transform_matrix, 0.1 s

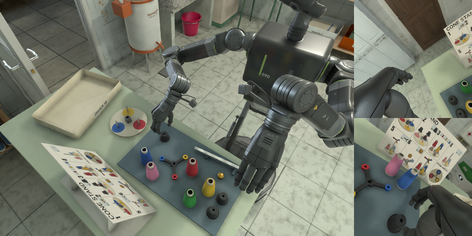R 464 -329 97, 4 -1 -100, 97 -26 5, 46, tips 15 16 124, 24 77 125, 6 77 125, -10 40 66, -21 39 60. L 603 71 380, 0 0 -100, -100 0 0, 96, tips 15 12 123, 21 -106 124, 4 -106 125, -13 -107 122, -28 -104 102. Camera 938 78 941, -51 -36 -78, -56 83 -1
right matrix: 0.257 0.965 0.045 0.464 0.967 -0.256 -0.013 -0.329 -0.001 0.046 -0.999 0.097; gripper: 0.046; thumb: 0.015 0.016 0.124; index: 0.024 0.077 0.125; middle: 0.006 0.077 0.125; ring: -0.010 0.040 0.066; little: -0.021 0.039 0.060
left matrix: 0.002 -1.000 -0.003 0.603 -1.000 -0.002 0.003 0.071 -0.003 0.003 -1.000 0.380; gripper: 0.096; thumb: 0.015 0.012 0.123; index: 0.021 -0.106 0.124; middle: 0.004 -0.106 0.125; ring: -0.013 -0.107 0.122; little: -0.028 -0.104 0.102

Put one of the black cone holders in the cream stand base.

right matrix: 0.262 0.965 0.011 0.464 0.965 -0.262 -0.001 -0.328 0.002 0.010 -1.000 0.077; thumb: 0.015 0.015 0.124; ring: -0.010 0.040 0.065; little: -0.020 0.039 0.060
left matrix: 0.002 -1.000 -0.004 0.603 -1.000 -0.002 0.002 0.071 -0.002 0.004 -1.000 0.380
